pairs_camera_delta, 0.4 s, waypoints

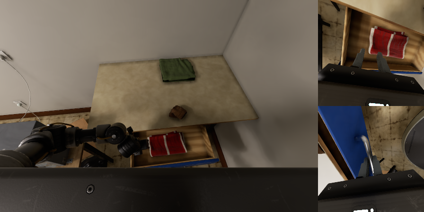R 104 415 799, -8 -21 97, 8 97 22, 12. L -92 229 758, 17 28 95, 97 -20 -12, 36. Base. Head 0 58. Camera 1626, 0 -53 -85

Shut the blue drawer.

R: position x=-19 y=-142 z=+89 rotation rx=+0.3 ry=-0.1 rz=+0.2 grip=-12 | L: position x=+0 y=-1 z=+2 rotation rx=-0.1 ry=+0.0 rz=+0.0 grip=+1 | base forward=+0 left=+0 turn_left=+0.0 | head pan=+0.1 tilt=+0.0
